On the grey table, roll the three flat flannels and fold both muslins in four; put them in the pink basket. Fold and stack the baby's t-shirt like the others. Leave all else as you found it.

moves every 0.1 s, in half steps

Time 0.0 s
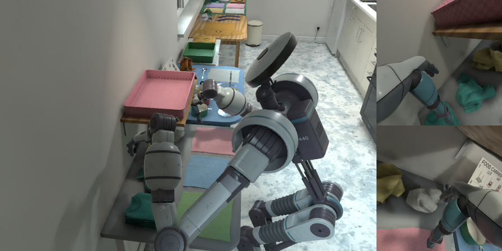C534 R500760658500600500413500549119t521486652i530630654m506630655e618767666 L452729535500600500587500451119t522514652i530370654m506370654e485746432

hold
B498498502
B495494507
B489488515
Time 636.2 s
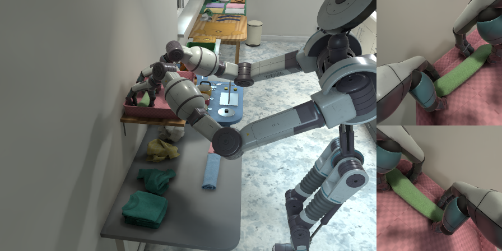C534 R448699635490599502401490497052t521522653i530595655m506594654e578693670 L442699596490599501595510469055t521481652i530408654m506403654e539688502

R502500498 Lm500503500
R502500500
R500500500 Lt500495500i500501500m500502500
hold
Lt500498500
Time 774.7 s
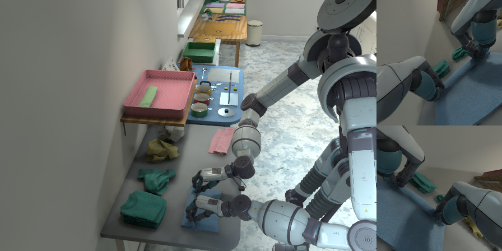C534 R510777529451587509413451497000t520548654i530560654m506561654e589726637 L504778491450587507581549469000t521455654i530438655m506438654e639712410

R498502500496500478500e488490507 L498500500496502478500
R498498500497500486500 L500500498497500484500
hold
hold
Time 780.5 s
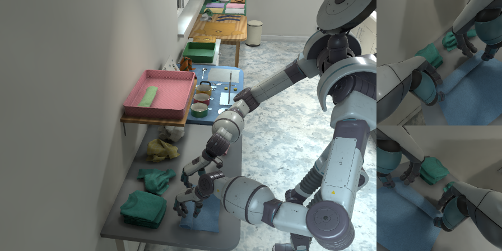C534 R507772530507600499400507499023t521536653i530580655m505580654e578717637 L501773491507600498594493467024t521464653i530420655m506419654e602689405

R498500500t500499500i500501500 L498500500
R492504503500500496500 L490504501500500498500
R484508503500502494500 L482508503500500496500
R478508504498502494500 L478508504500502494500
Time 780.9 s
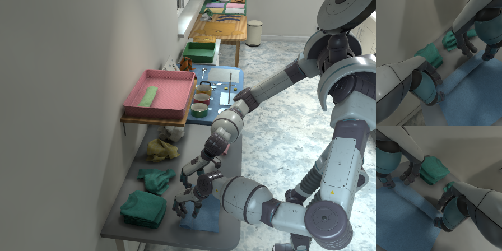C534 R505773530509600499400509499025t521536653i530581655m505580654e578716636 L499773491508600498594492467024t521464653i530420655m506419654e600690406

R478510504498502494500 L476508504500502494500
R478508506500502494500 L476508504498502494500
R482508503500502494500 L480510503498502494500
R488512503 L488510501
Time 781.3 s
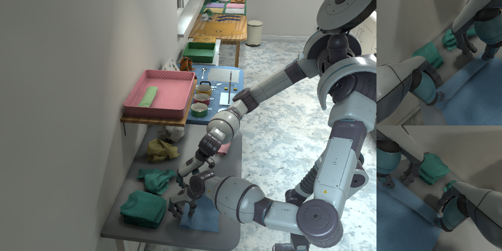C534 R501775531513599498401513501025t521535653i530581655m505580654e577716634 L495775492513599497593487466024t521464653i530420655m506419654e596692410

R496514500498500498500 L496514500500500496500
R502516500 L500514500e494500504
R502514500500500498500 L500514500
R500516500 L500514500
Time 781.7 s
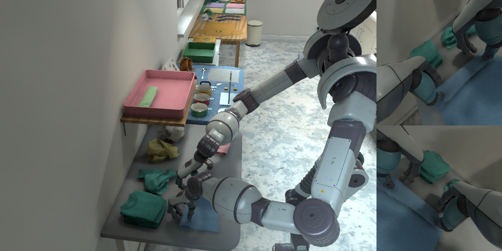C534 R501778531514599498401514501025t521535653i530581655m505580654e577716633 L494778492514599497593485466024t521464653i530420655m506419654e595693411

R500516498 L502518500
R500516500 L500516500500500498500
R500512500 L498514500i500499500
R500510502 L500512500
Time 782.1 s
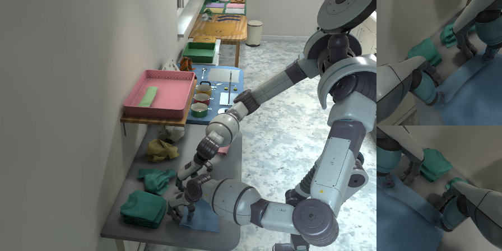C534 R501781531515599498401515501025t521535653i530581655m505580654e578717633 L494781492515599497593485466024t521464653i530420655m506420654e594694412

hold
L500500500t501501500
hold
R500500500500500498500
hold
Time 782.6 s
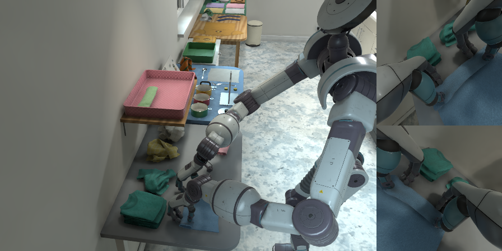C534 R501781531515599498401515501025t521535653i530581655m505580654e578717633 L494782492515599497593484466025t521465653i530420655m506420654e594695412

Rt500502500i500497500m500497500 Lt500497500i500504500m500503500
Rt500504500i500495500m500496500 Lt500495500i500505500m500504500
Ri500495500m500496500 Li500505500m500504500
Rt500504500i500495500m500495500 Lt500496500i500505500m500504500
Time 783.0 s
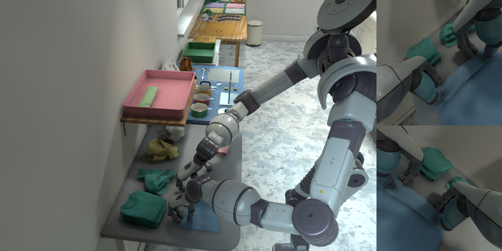C534 R501781531516599498401516501018t522538653i530577655m505577654e578717633 L494782492515599497593484466017t522461653i530424655m506423654e594695412

Rt500503500i500495500m500495500 Lt500496500i500506500m500504500
Rt500504500i500495500m500495500 Lt500496500i500506500m500505500
Rt500504500i500494500m500495500 Lt500495500i500506500m500505500
Rt500504500i500494500m500495500 Lt500495500i500507499m500505500
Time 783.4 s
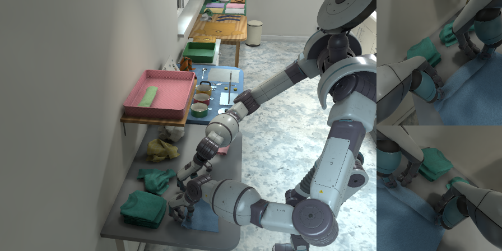C534 R501781531516599498401516501008t522542653i530571655m505571654e578717633 L494782492515599497593484466007t522457653i530430655m506428654e594695412

Rt500505500i500494500m500495500 Lt499495500i500507499m500505500
R500502500t499505500i500493499m500494500 Lt499494500i500507499m500505500
Rt499506500i500492499m500494500 Lt500497499i500507499m500506500
Rt499507500m500494500 Li499504499m500506499
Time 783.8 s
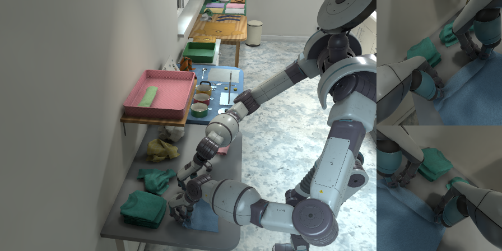C534 R501781531516599498401516501001t522544654i530565655m505565655e578717633 L494781492515599497593484466001t522456655i531434656m506433655e594695412

Rt500506499i499496499m501498499 Lt500495499i499504499m500502499
Rt500511497i499492498m501496498 Lt500490498i499505498m500501499
Rt501515495i499490496m501494497 Lt501486496i500507497m500502498
Rt501514496m500494498 Lt501486496
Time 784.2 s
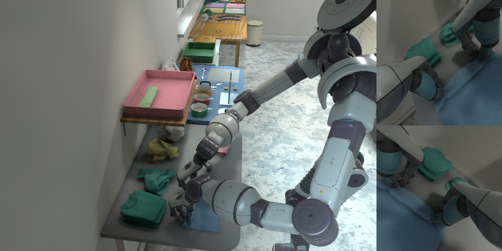C534 R501781531516599498401516501000t521544655i530563655m506563655e578717632 L494781492515599497593484466000t521455654i530435656m505435655e594695412

hold
Lm501503499
hold
hold
R504494500501500510500e499498510 L502494500501500510500
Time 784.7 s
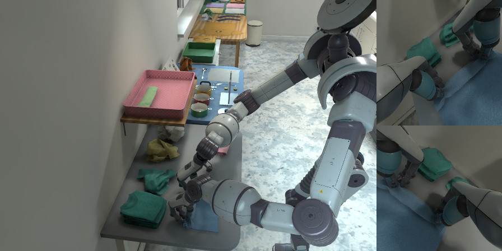C534 R501781531515599498401515501000t521544655i530562654m505561655e578717632 L494781492515599497593485466000t522454654i531434656m506435655e594695412

R506488500503500518500 L506488498503500518500
R508484499504500522500 L510484497504500522500
R510482497506500524500 L510482497504500524500
R514486497506500528500 L514486497506500528500
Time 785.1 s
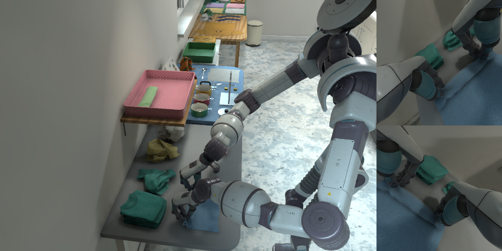C534 R502778531499600501400499501000t521544655i530561654m505561655e579718635 L495778492499600499594500466000t522454654i531434656m506435655e600693408

R518490497506500534500 L520490497506500534500
R524492496506500536500 L522490496506500536500
R526492494506500536500e519514507 L524490498506502536500
R524492494506500532500 L524492494506502534500
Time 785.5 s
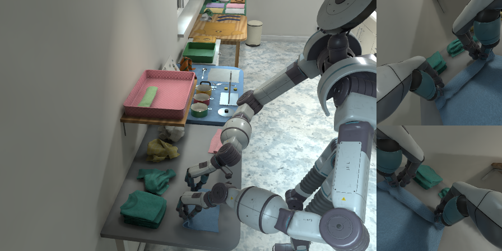C534 R505775530475597504403475500000t521544655i530561654m505561655e583721637 L498776492476597504591524466000t522453654i531434656m506435655e613695404

R524496494506500528500 L526496494506500530500
R526500494506500526500 L526500496504500526500
R524498496506500526500 L524498498504500524500
R524500496506500524500 L524500496504500524500e575544515
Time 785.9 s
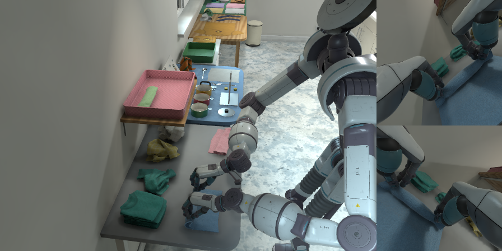C534 R509774530459591508409459499000t521544655i530561654m505561655e587724638 L502774491459591507585541467000t522453654i531434656m506435655e627701404

R524502496506500522500 L526504494504500524500
R526504494506500522500e510510495 L526506494504500524500
R522502494504500522500 L524504494504500522500
R514502497503500514500 L516504495
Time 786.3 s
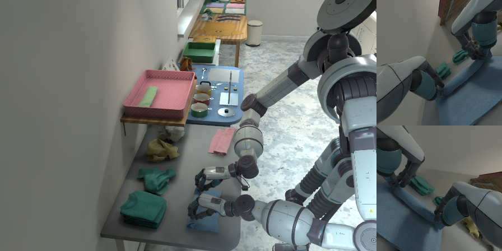C534 R514774529446583510416446498000t521544655i530561654m505561655e589726637 L507775490446584510578554468000t521453654i531434656m506435655e644711409

R506504500 L506504498500498506500
hold
R500504500500500500500
hold
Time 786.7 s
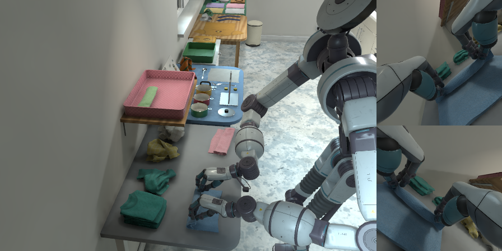C534 R514774529445583510417445497000t521544655i530561654m505561655e590727637 L507775490445583509577555468000t521453654i531434656m506435655e647714412

hold
hold
hold
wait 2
R508502497500500504500 L508500499500502506500
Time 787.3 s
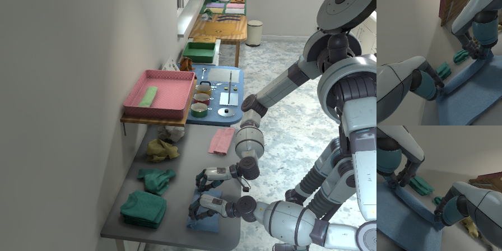C534 R514774529445583510417445497000t521544655i530561654m505561655e590727637 L507775490445583509577555468000t521453654i531434656m506435655e647714412

R516504497503500510500 L518504497503502510500
R524506496503500512500 L524508496503500512500
R522504496503500512500 L522506496503500512500
R518506497501500510500 L520506497501500510500
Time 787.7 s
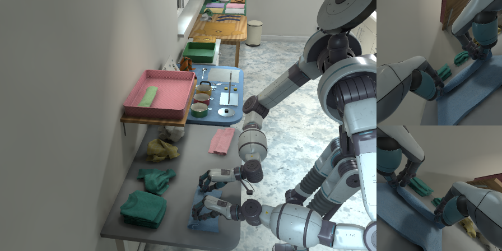C534 R518775528439579511421439497000t521544655i530561654m505561655e592729636 L510775489439579511573561469000t521453654i531434656m506435655e659721419

R514508497501500508500 L516508495500500506500
R514508497502500506500e502502496 L514508497500498506500
R514508497 L514508497
R510504497500500496500 L510506499500500496500
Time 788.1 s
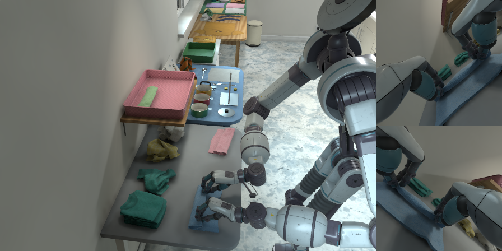C534 R520776527436576512423436496000t521544655i530561654m505561655e593730635 L513777489436576511571564469000t521453654i531434656m506435655e667726426

R508504499497500488500 L506502500499500488500
R504502500497500484500 L504500500497500484500e445440426
R504504498497500482500 L504502500497500482500
R504500498497500480500 L502500498497500482500
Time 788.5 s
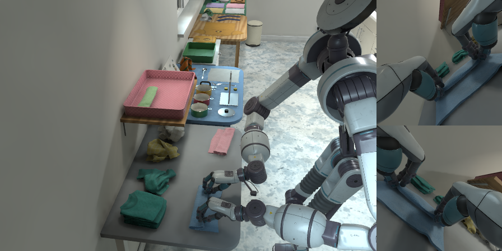C534 R522777527444582511418444497000t521544655i530561654m505561655e593730636 L515777489443582510576556469000t521453654i531434656m506435655e658717414

R504498500496500478500e494492504 L502500498497500480500
R502500502496500478500 L502500500496500478500
R502500500495500480500 L502498500496500478500
R500502500497500486500 L502502500497500484500
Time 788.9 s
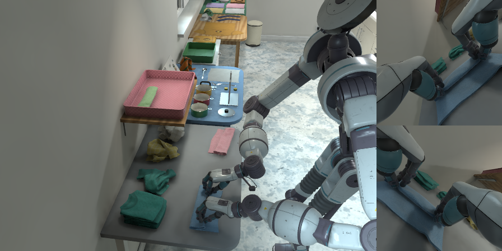C534 R523778527456589508410456499000t521544655i530561654m505561655e593729637 L516778488455589507584544468000t521453654i531434656m506435655e644704404

hold
hold
hold
hold
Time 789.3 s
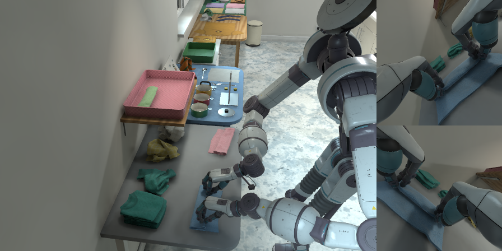C534 R523778527458591508409458498000t521544655i530561654m505561655e593729637 L516778488458591507585542467000t521453654i531434656m506435655e642702402

hold
hold
hold
Rt501512496i500497499m501499498 Lt501492498i499507498m500501499
Rt501504497i500507501m500507499 Lt500499499i499499499m500495500
